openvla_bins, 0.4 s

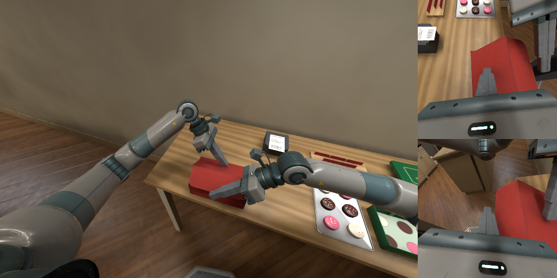R 17 188 521, -80 43 41, 26 -36 89, 0. L 63 98 637, 53 76 38, -28 58 -77, 0. Base. Camera 666, 0 -72 -70

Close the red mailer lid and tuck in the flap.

133 134 158 145 135 126 0 128 128 128 128 128 128 0 128 128 128
